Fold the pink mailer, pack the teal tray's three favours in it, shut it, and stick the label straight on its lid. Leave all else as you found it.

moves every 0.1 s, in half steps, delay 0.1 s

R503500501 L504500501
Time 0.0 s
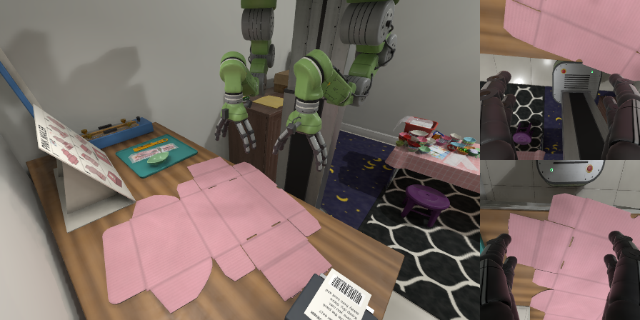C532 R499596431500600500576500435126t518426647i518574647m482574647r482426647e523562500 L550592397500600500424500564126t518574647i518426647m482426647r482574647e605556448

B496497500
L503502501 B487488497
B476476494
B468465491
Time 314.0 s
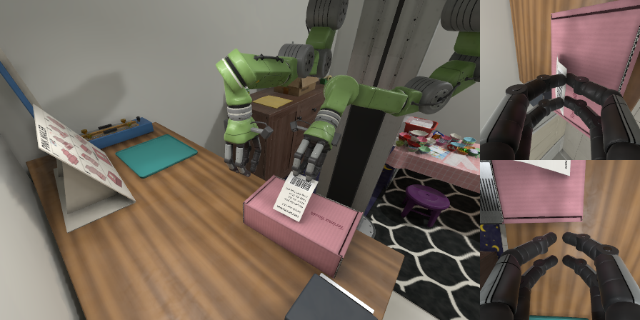C532 R508590377508599494438500422007t519489647i518511647m482511646r482489646e553529447 L545589367458573446545568557000t519512645i518500640m482499641r482511645e649552424

R562508449505500509500 L507526509500502500500
R562508449503502508500 L509526511
R562512452505502506500 L510526513502500499500
R557512456505500506500t500498500i500502500m500502500r500498500 L510526513502500499500
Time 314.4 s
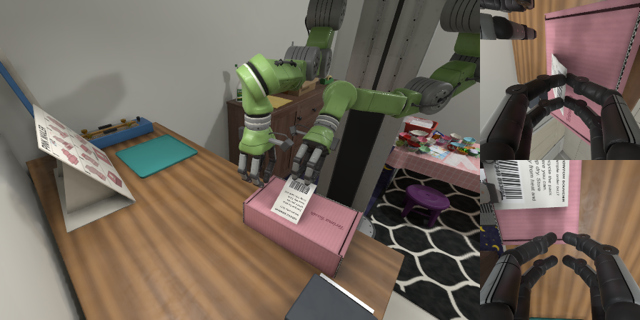C532 R518591366503600498438500422007t519489647i518511647m482511646r482489646e557530439 L545593368457573447546568557000t519512645i518500640m482499641r482511645e650552424

R554520466 L510524513502500499500
R553528477500500503500t500498500i500502500m500503500r500498500 L509524515503500498500
R550532486t500498500i500502500m500503500r500498500 L509524515505500496500
R547530492m500502500 L510522513505500496500
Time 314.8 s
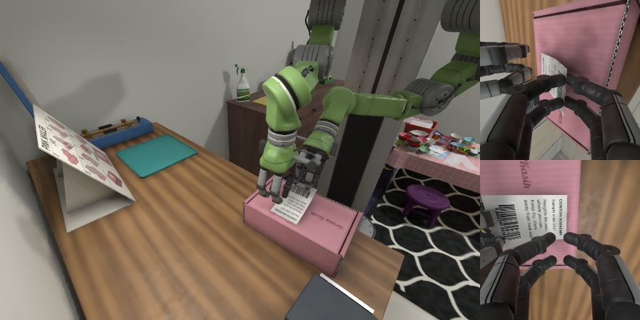C532 R530596356500600501437501422011t519487647i518513647m482513646r482487646e562529431 L547599370459575448547566559000t519512645i518500640m482499641r482511645e651553425

R532522498 L507514509503500498500
hold
hold
hold
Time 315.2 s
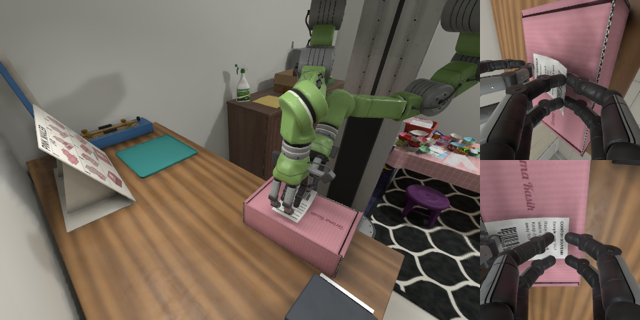C532 R534600354500600501437501422013t519485647i518514647m482514646r482486646e564531430 L548601371460576450548564560000t519512645i518500640m482499641r482511645e651554425

hold
hold
R502492506
R501488504
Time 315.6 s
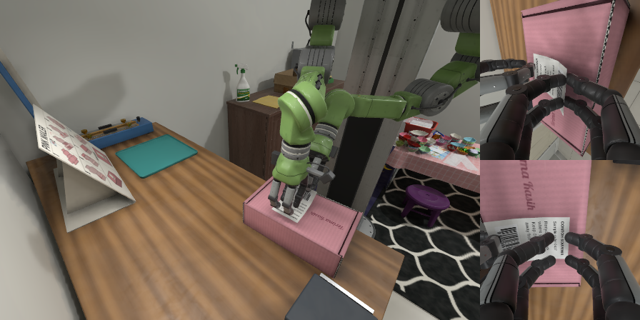C532 R534601354500600501437501422013t519485647i518514647m482514646r482486646e564531430 L548601371460576450548564560000t519512645i518500640m482499641r482511645e651553425

hold
hold
hold
L504506505494500505500
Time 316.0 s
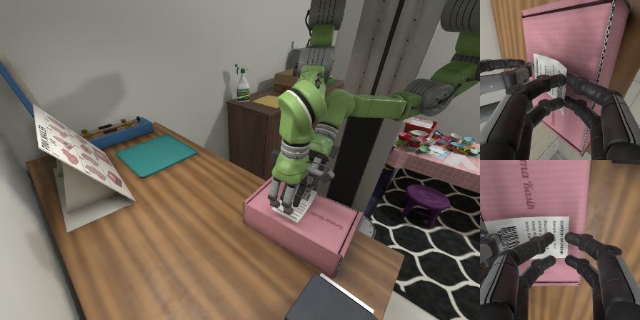C532 R534600354500600501437501422013t519485647i518514647m482514646r482486646e564531430 L548601371460576450548564560000t519512645i518500640m482499641r482511645e651553425

L506508508489500509500
L507508509486498511500r500492497
Rt500501500i500499500 L506508511483498511500
R506504508496500501500m500499500r500501500 L506508511483498511500
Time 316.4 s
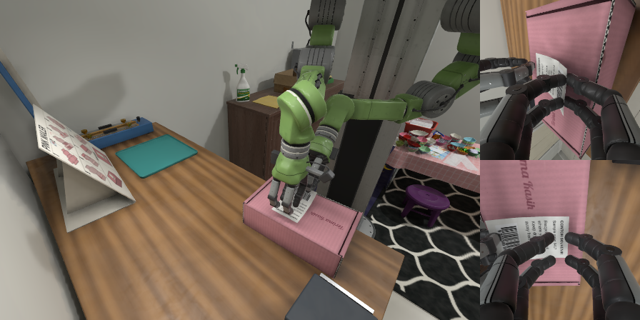C532 R534600354500600501437501422013t519486647i518514647m482514646r482486646e564531430 L548602372455568442542573554000t519512645i518500640m482499641r482511645e656556426

R510516513 L505508509486498511500
R508524514 L503506508491500507500
R506524511
R505516509
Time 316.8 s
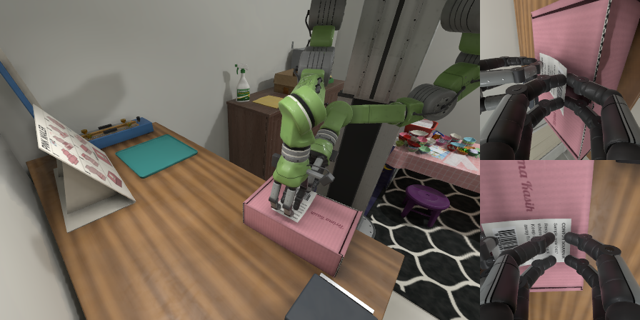C532 R535604355500600499438499422011t519486647i518514647m482514646r482486646e564533432 L549603373452562438538579549000t519512645i518500640m482499641r482511645e658558427

hold
hold
hold
hold
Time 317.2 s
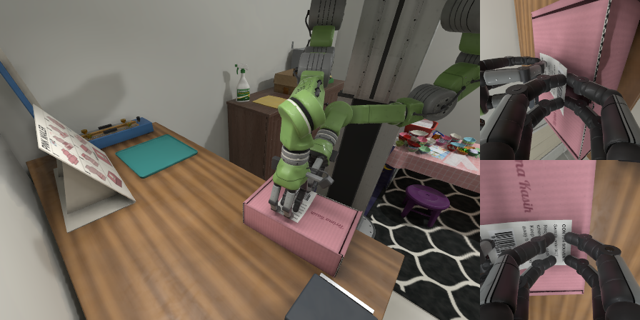C532 R535605355500600499437499422011t519486647i518513647m482514646r482487646e565534432 L549603372452562438538579549000t519512645i518500640m482499641r482511645e658558427

R505504509
R506506511
hold
hold
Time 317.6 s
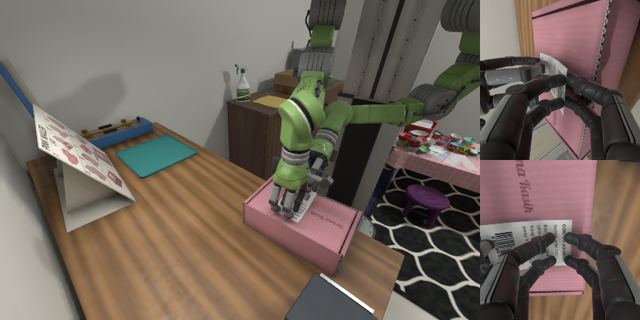C532 R535605355500600499437499422011t519487647i518513647m482514646r482487646e565534432 L549603373452562438538579549000t519512645i518500640m482500641r482511645e658558427

hold
R505508509
R505514509
R506518511
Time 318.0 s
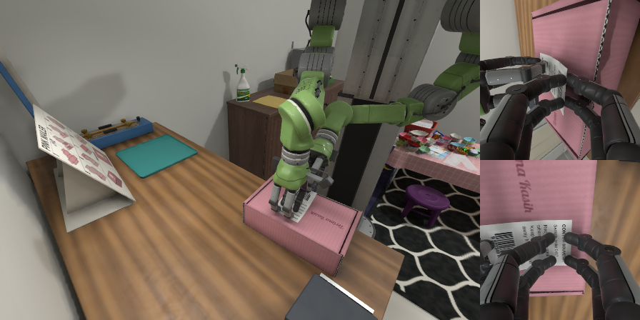C532 R535605355500600499437499422011t519486647i518513646m482513646r482487646e565534432 L549603373452562438538579549000t519512645i518500640m482500640r482511645e658558427

R506518511t500501499m500500501
R505518509m500500501
R505520509
hold
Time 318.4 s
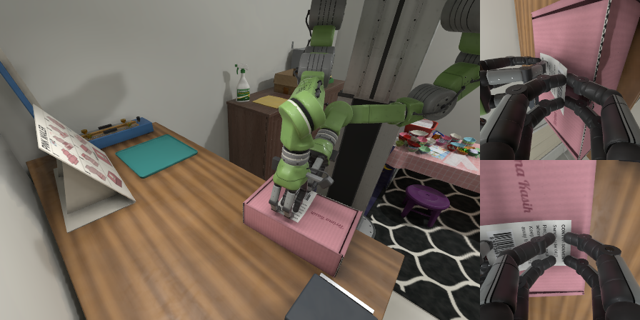C532 R535606355499600499437499422009t519487646i518512646m482512646r482486646e564534432 L549603373452561438538579549000t519512645i518500640m482500640r482511645e658558427

Rt500500501r500501501
Rt500502499i500497499m500497499r500504499
Rt500505498i500492497m500492497r500509497
Rt500508497i500488495m500488495r500513495
Rt500506498i500491497m500491497
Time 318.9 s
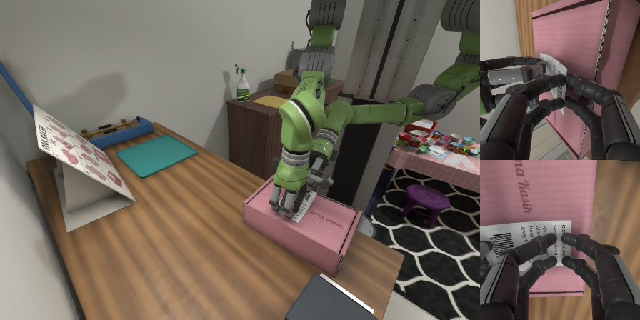C532 R535606355500600499438499422000t518491644i518506643m482506643r482492644e565535432 L549603373452561438538579549000t519512645i518500640m482500640r482511645e658558427

Rr500506498 Lt500495498m500508495
R502516509t500503500i500497500m500496499r500504499 L502502503t500498499i500504498m500504498r500496499
R502518509t500502501i500499500m500498500r500502500 Lt500501500i500500501m500499500r500500501
R502522509t500501500i500501500m500500501r500501500 Li500499500r500501500
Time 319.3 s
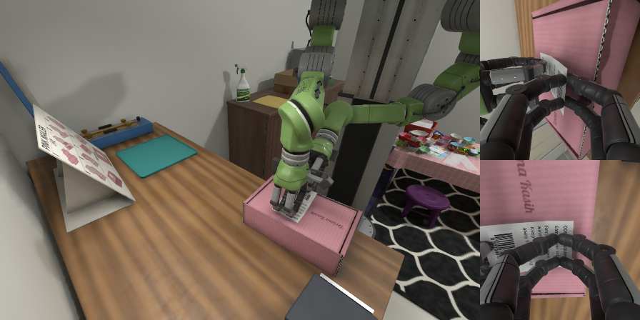C532 R535606356500600499438499422000t518491644i518504643m482505643r482493644e564535432 L549603373452561438538579549000t519512645i518500640m482500641r482511645e658558427

Rt500500501i500503501m500502501r500499501 Lt500502500i500498500m500498500r500502500
Rt500499501i500503501m500503501r500498501
Rt500498502i500504502m500504502r500497502
Rm500504502 Lr500501499
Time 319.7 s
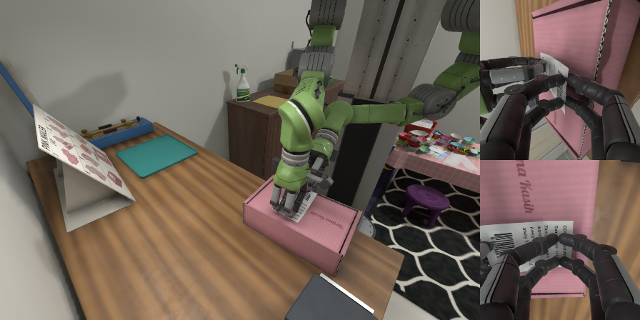C532 R535606355500600499438499422000t518491644i518506644m482506644r482492644e564534432 L549603373452561438538579549000t519514645i518498640m482498641r482513646e658558427

Rt500499501i500503501m500503501r500498501
hold
Rt500499501
Rt500501501i500501501m500501501r500500501
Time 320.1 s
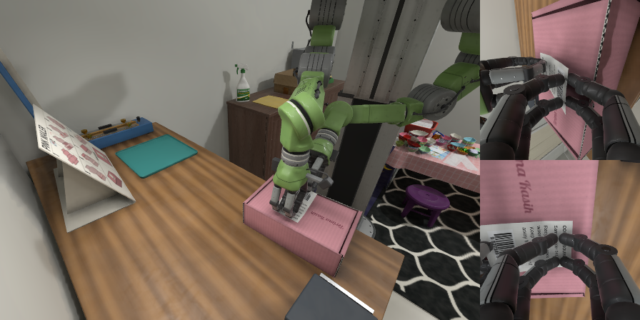C532 R535606355500600499438499422000t518490644i518506644m482507643r482492644e564534432 L549603373452561438538579549000t519514645i518498640m482498641r482514645e658558427

R503524510t500503500i500497499m500497499r500504499 L501502504502500499500
Rt500504500i500496499m500496499r500505499 L502502506503500498500
L504502505503500498500
Rt500503500i500498499r500503499 L505502506505500496500t500500499
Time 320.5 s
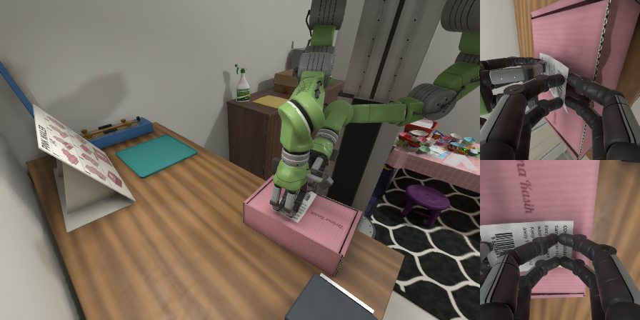C532 R535606356500600499438500422000t518491644i518505643m482506643r482493643e564534432 L549603373452563438538578549000t518515645i518498640m482498641r482514645e657558427

Rt500501501i500499500m500498500r500502500 L506502508505498496500
R502522509t500500501i500501501m500500501r500500501 L506500508505498496500
R502520509i500502501m500501501 L506500511505500496500t500500499i500499500m500499500
R502518509t500499501i500503501m500502501r500499501 L506500511505500496500
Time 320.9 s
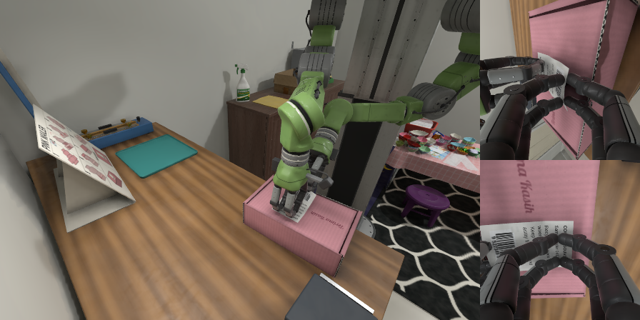C532 R535606356501600499438500422000t518491644i518505644m482506643r482493644e564534432 L549603373454566440539576552001t518515645i518498640m482497641r482514645e657557427

Rr500498501 L509502511504500495500
Rt500499502i500504502m500503502 L509500511504500495500r500501499
Rt500501501i500502501m500501501r500500501 L507500512505500496500t500501499r500501500
Rt500502501i500499500m500498500r500503500 L505500509505500496500t500501501i500493503m500494503r500502501
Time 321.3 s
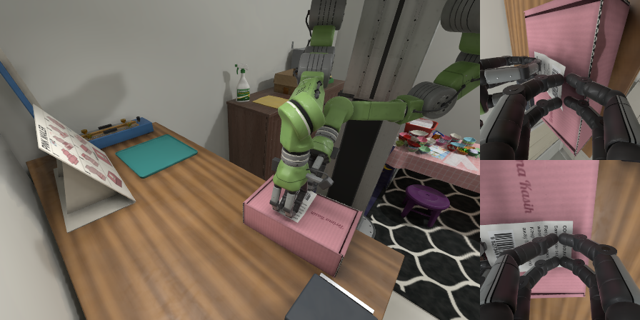C532 R535606355500600499438500422000t518491644i518506644m482506644r482492644e564534432 L550602375456568441541573554001t518515644i518497640m482496641r482514645e657557427

R502520509i500499500m500499500r500502500 L504504505505500496500t500501502i500490504m500490504r500503501
R502522509t500500501i500501501m500501501r500500501 L504504502505500496500t500502502i500488505m500489505
R502524509t500499501i500503501m500502501r500498501 L504504505i500491503m500492503r500502501
R502526509t500498501i500504501m500503501 L504504505503500498500i500494502m500495502r500502501
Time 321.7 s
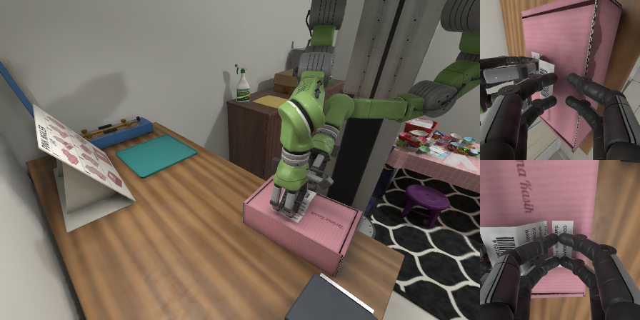C532 R535606355500600499438499422000t518491644i518506644m482506644r482492644e564534432 L551602376457571444543571556013t518517646i518487645m482487645r482517646e657556427

Rm500504502r500497502 L502504503505500496500m500497501r500501501
Rt500498502i500505502 L502504503505500496500t500501500
Ri500503502 L502502503505500496500r500501500
Rt500500501i500500501m500501501r500500501 L504504505505500496500m500499500
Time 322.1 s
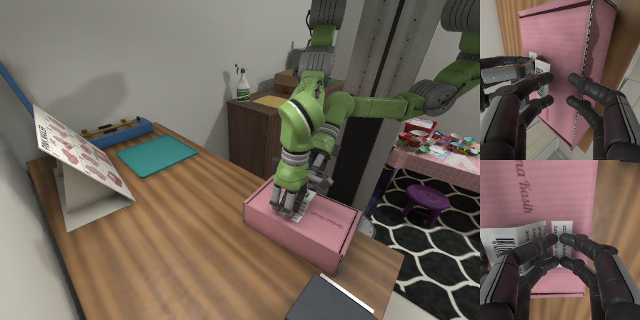C532 R535606355500600499438499422001t518490644i518507644m482507644r482491644e564534431 L552602376458573446544568558018t518518646i518483646m482483647r482518647e656555426

hold
Ri500502501m500502501r500499501
Rt500499501m500503501r500498501 L501502502i500499500
Ri500503501m500504501 Lm500499500
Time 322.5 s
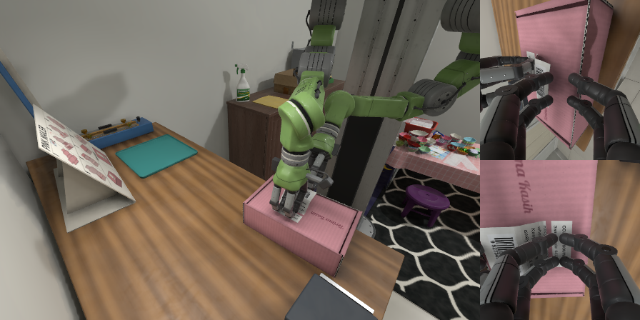C532 R535606355500600499438499422001t518490645i518507644m482506644r482491644e564534431 L552602377459574447545567559019t518518646i518483646m482483647r482519646e656555426

Rm500504502 Lm500501500
Rm500503501r500499501 L506502511t500498500i500503500m500504499r500497499
Rt500501500i500499500m500500501r500501500 L518502524t500495498i500508498m500509497r500491497
Rt500502500m500499500r500503500 L526508533t500499500i500501500m500502500r500498500
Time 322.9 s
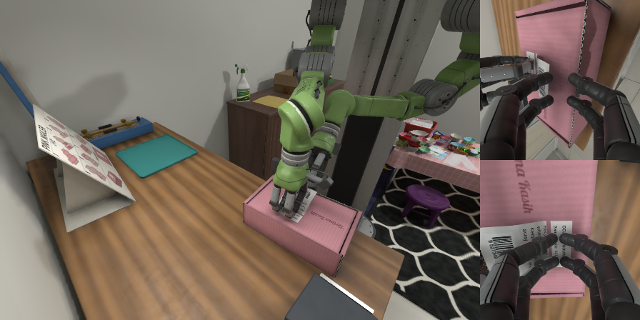C532 R535606355500600499438499422001t518490644i518507644m482507644r482491644e564534431 L553602378459574447545567559017t518517646i518484646m482484646r482517646e657555426

Rt500503500i500498500m500498500 L526514533502500499500t500494498i500508497m500508497r500491497
Ri500497499m500497499r500504499 L522526528t500500502i500498502m500497502r500501502
L516540521503500498500t500497499i500505499m500505499r500496499
Ri500499500m500499500r500502500 L509548511t500492497i500513495m500513495r500488495
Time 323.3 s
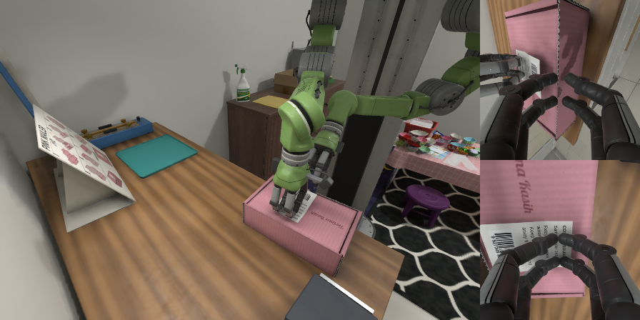C532 R535606355500600499438499422000t518490644i518505644m482506644r482493644e564534431 L558605384459575447545566559009t518513646i518488645m482489645r482512645e662555427

Rt500501501i500501501m500500501r500500501 L500548503503500498500t500501501i500497501m500497501r500503501
Rt500500501i500502501m500501501 L496536498503500498500
R503526510i500503501m500502501r500499501 Lr500507503
Rt500499501i500504501m500503501r500498501 L500506500i500496501
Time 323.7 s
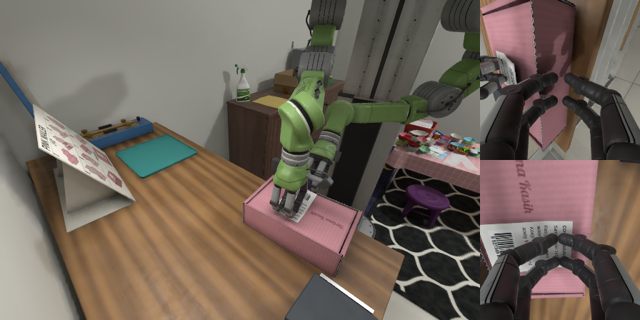C532 R535606355500600499438499422000t518490644i518505644m482506644r482492644e564534431 L558613385461576449546564561010t518514647i518488646m482488646r482513646e662557427

Ri500504502m500504502r500497502
Rt500498502i500504502
R503522510t500500501i500502501m500502501r500498501 L501502502
R503520510m500501501r500499501
R503518510m500502501
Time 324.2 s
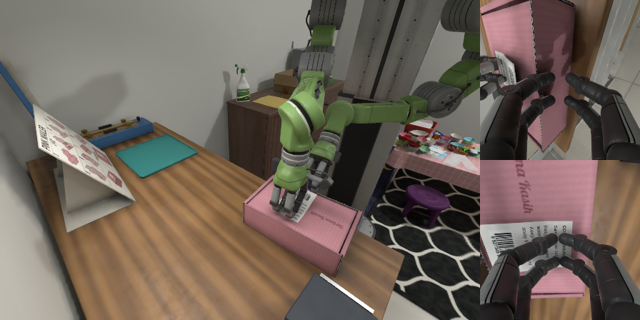C532 R535606355500600499438499422000t518490644i518506644m482507644r482492644e564534431 L558613384461577449546564561013t518514647i518485646m482486646r482514646e661557427

R504516512r500499501
Rt500499501i500503501m500503501r500498501
R507516515t500498502i500505502m500505502r500496502
R508514517t500492502i500511502m500510502r500490502
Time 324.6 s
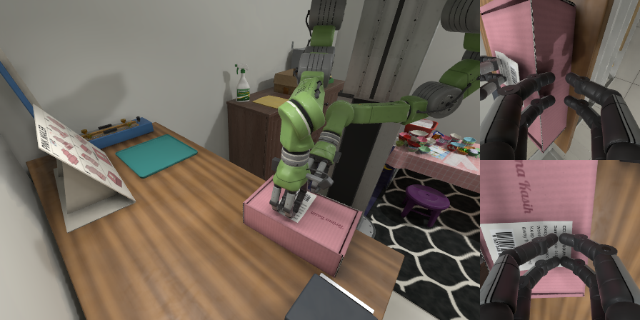C532 R535606355500600499438499422001t518490644i518507644m482507644r482492644e564534432 L558613384461577449546564561013t518514647i518485646m482486646r482514646e662557427

R508514517t500493502i500508502m500508502r500492502
R509516518t500488502i500513502m500513502r500488502
R509516518i500511503m500511503r500490503
R509516518t500487502i500515502m500515503r500486502
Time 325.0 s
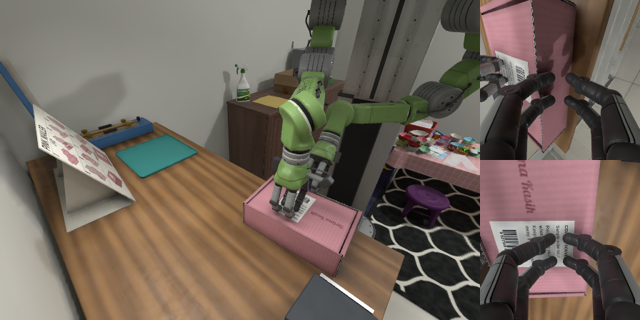C532 R536606356500600498437499422010t518486645i518513645m482513645r482487645e565535433 L558613384461577449546564561013t518514647i518485646m482486646r482514646e662556427

R509516515t500489502i500513502r500488502
R509518515t500486502i500517502m500517503r500484502
R508518517t501490501m500514502
R508518517t501486500i500517501m500519501r500483501
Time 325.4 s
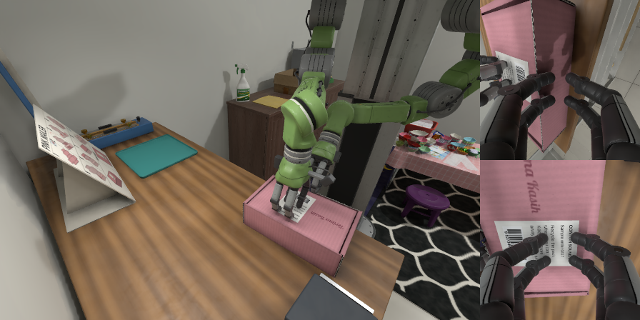C532 R537606357499600498437498422032t518475646i518523646m482521646r482477646e566535434 L558613384461577449546564561013t518514647i518485646m482486646r482514646e662556427

R508518517t500492500i500514501m500518501
R508518517t500498500i500516501m500520501r500485500
R508518514i500516500m500518500r500487499
R508516514m500515500r500490500
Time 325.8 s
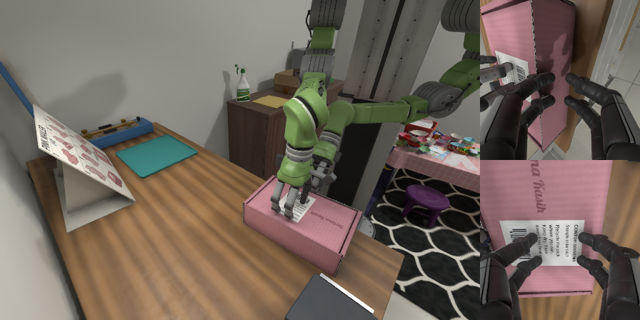C532 R538606359499600498438498422054t519463647i518533646m482535646r482464646e567536436 L558613384461577449546564561013t518514647i518485646m482486646r482514646e662557427

R508516514t500503499i500501501m500501500r500502500
R507516515i500494500m500495500r500508500
R507514515t500498500i500499501m500499501r500501501
R508516517t500496501i500498501m500499501r500500501
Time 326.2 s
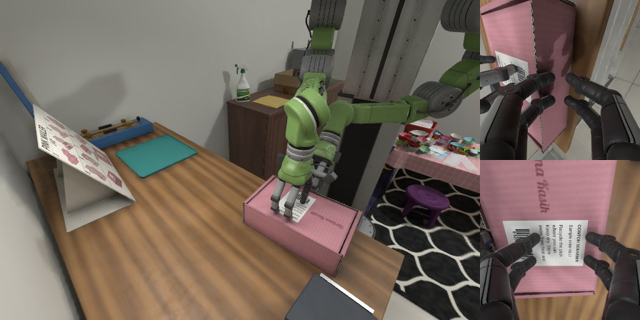C532 R538606359499600498437498422059t519467646i518542646m482542646r482457646e567537437 L558613384461577449546564561013t518514647i518485646m482486646r482514646e662557427

R511516517i500498501m500498501r500501501
R511516517t500493500i500500501m500500501r500498500
R511516517t500497499i500496500m500497500r500501500
R511516517t500493500i500501500m500501500r500494500
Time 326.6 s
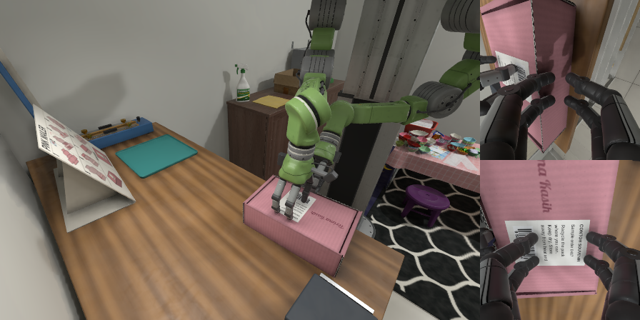C532 R539606360499600498437498422065t519462647i518543647m482543647r482461646e568537438 L558613384461577449546564561013t518514647i518485646m482486646r482514646e662556427

R511516517t500498500i500497500m500498500r500496500
R511516517t500493500i500503500m500503500r500489500
R511516517t500499499i500499500m500499500r500493500
R511516517t500494500i500504500m500504500r500487500
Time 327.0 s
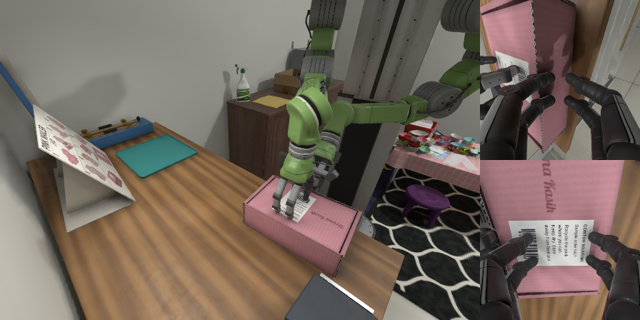C532 R540606361499600498437497422074t519457647i518546646m482546646r482458646e569538440 L558613384461577449546564561013t518514647i518485646m482486646r482514646e662556427

R511516517t500495500i500503500m500504500r500488500
Ri500503501m500503501r500488500
hold
R504514512
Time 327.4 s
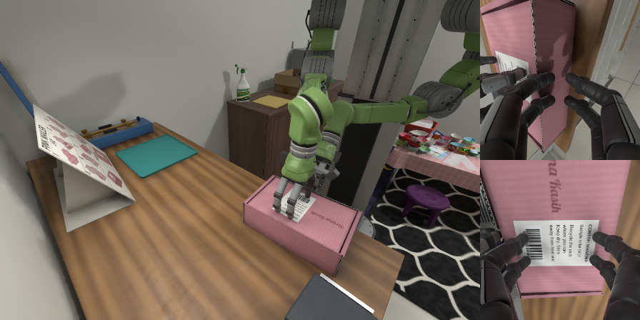C532 R541606362499600498437498422085t519451647i518552646m482552646r482446646e569538441 L558613384461577449546564561013t518514647i518485646m482486646r482514646e662556427

Ri500499501m500499501r500504501
R505514509503500498500m500498501r500507500
R503514510i500498500 L500502503
R499514511i500497500m500497501r500507500 L496502505 B499502500
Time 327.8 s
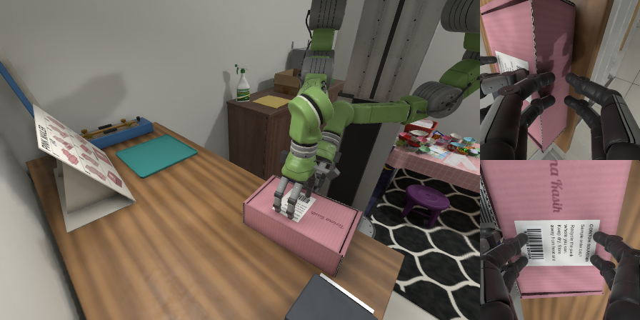C532 R541606363499600497437497422087t519450647i518553647m482553647r482444646e569539441 L558613384461577449546564561013t518514647i518485646m482486646r482514646e662557427

R494514512 L492502506 B498504500
R490514513i500497500r500504501 L489502506 B497507500
R485514514m500497501 L486502505 B496508500
R483516513 L482502506 B495510499
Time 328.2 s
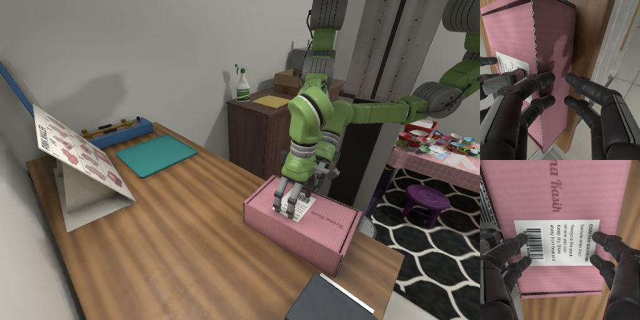C532 R541606363499600497438497422085t519450647i518551647m482552647r482449646e570539441 L558613384461577449546564561013t518514647i518485646m482486646r482514646e662557427

R479516516m500496500 L479502509 B494511499
R475516517r500504500 L475502510 B494513500
R473516518i500497500 L472502509 B493513500
R473516518m500495501r500504501 L472502509 B493514500
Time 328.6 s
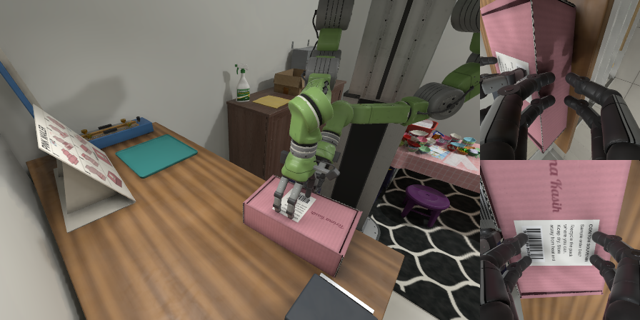C532 R541606363499600498438498422085t519450647i518551646m482552646r482449646e573538439 L558613384461577449546564561013t518514647i518485646m482486646r482514646e662557425

R473514518 L472502509 B493514500
R473514518i500497501 L472502509 B493514500
R475516517m500494501 L472502509 B493514499
R476516518 L475502510 B494513500
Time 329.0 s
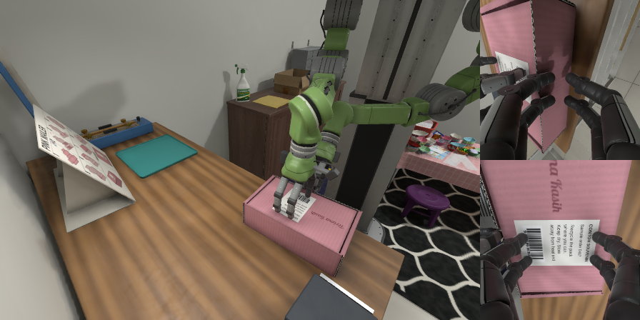C532 R541606363499600498438498422085t519450647i518551646m482552646r482450647e577538438 L558614384461577449546564561013t518514647i518485646m482486646r482514646e662557424

R478516517 L476500508 B494512500
R479516516i500496500m500493500r500503500 L481502508 B494511500
R484516515 L482502506 B495510500
R489516516 L485502507 B497508500
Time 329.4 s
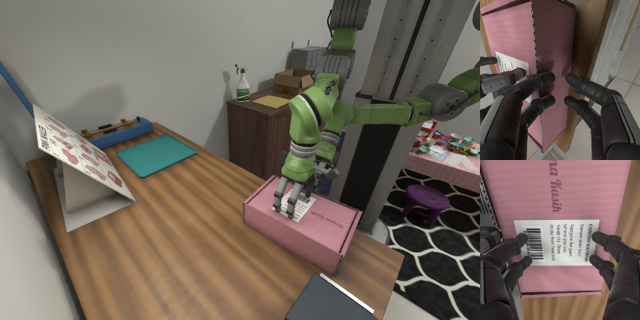C532 R541606363499600498438498422085t519450647i518551647m482551647r482450647e580537436 L558613385461577449547564561013t518514647i518485646m482486646r482514646e662557422

R494516515m500494501 L489502506 B498505500
R497514512i500495501 L494502505 B498503500
hold
hold
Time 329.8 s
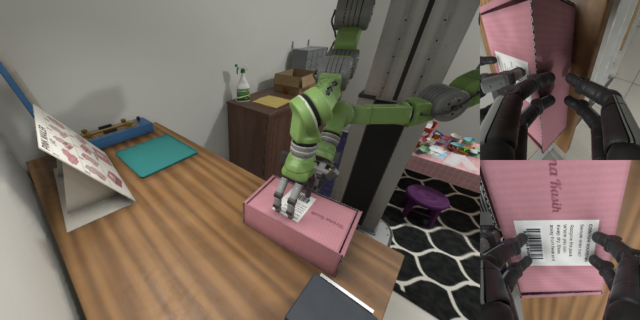C532 R541606363499600498437498422085t519450647i518551646m482550646r482450647e581537436 L558614384461577449547564561013t518514647i518485646m482486646r482514646e662556422

hold
hold
R505496506500500500500i500498500m500497500r500502500 L520486502t500503499i500497500m500497500r500503500
R506492505t500506500i500490500m500490500r500510500e482496471 L538472501503500498500i500498500
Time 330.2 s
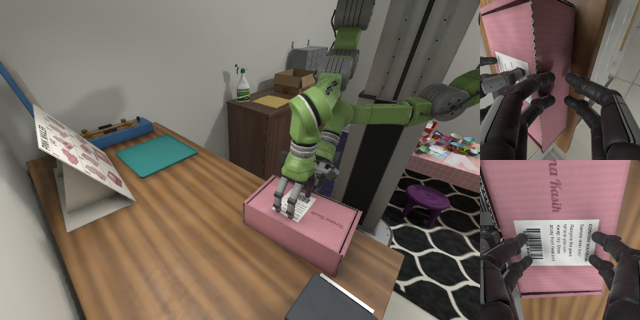C532 R541606363499600498437497422085t519450646i518550647m482550647r482451647e581537436 L558613385461577449547564561013t518514647i518485646m482486646r482514646e662556422

R508488504t500516499i500479498m500479498r500522498 L555464490505500496500t500506500i500494500m500494500r500506500
R509490508t500519499i500476497m500476497r500525497 L563458474506500495500t500503500i500497500m500497500r500503500
R507492509t500496500i500501500m500501500r500499500 L569454462509500493500t500507500i500492500m500493500r500507500
R509500511t500498501i500506501m500506501r500493501 L571452455508500491500t500502500i500497500m500497500r500503500
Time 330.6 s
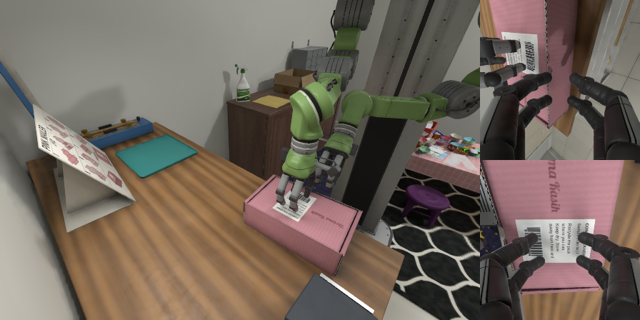C532 R541603363499600498437497422047t519466646i518529645m482528645r482472645e582538436 L569604380463580453548560563023t518520646i518481646m482481646r482519646e671554422

R509502511e482490471 L572456449508500491500t500507500i500492500m500492500r500508500e510500490
R509502511i500499500m500499500r500500501e485494474 L572462446509498493500t500503500i500497500m500497500r500503500e501508489
R509502511t500505500i500497500m500498500r500502500 L572470439509498493500t500508500i500492500m500492500r500508500e493504488
R509500511500498500500t500506499i500491499m500491499r500509499 L571474435507500492500t500502500i500497500m500497500r500503500
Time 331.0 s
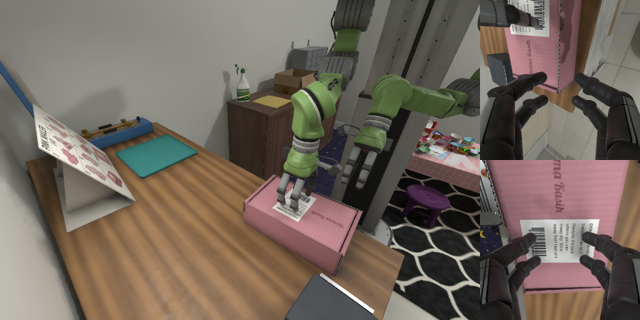C532 R542603364499600498437497422059t519462647i518537646m482536646r482464647e582538437 L584595369467585458551553567036t518526646i518474646m482475646r482526647e680553421

R510502513t500502500i500498500m500498500r500502500 L571476432507500492500t500507500i500493500m500492500r500507500
R510502513t500505500i500495500m500495500r500505500 L572478434507498492500t500502500i500497500m500497500r500503500
R507502512t500505501i500496501m500497501r500503501 L570478433505498494500t500507500i500493500m500492500r500508500
R507502512t500505500m500496500r500505500 L566480438505500494500t500509500i500490500m500491500r500510500
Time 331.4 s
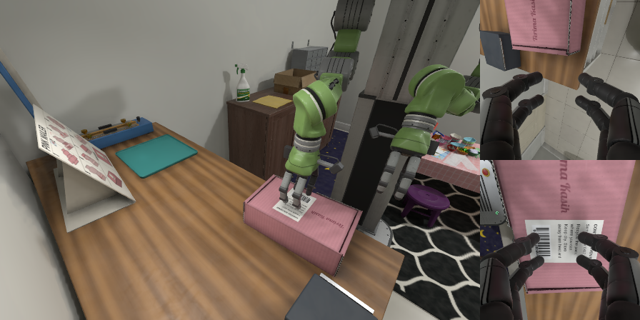C532 R543603365499600498438497421048t519467647i518531646m482531646r482469646e583538439 L598589353471588463554547570047t518532646i518468647m482468647r482531647e682551421

R508502514t500505500i500495500m500495500r500505500 L542488462505500496500
R509502511t500505499i500494499m500494499r500506499 L517498489m500495500
R509502511t500513496i500483495m500483495r500517495 Li500498500
R508502514500498500500t500504500i500496500m500497500r500504500
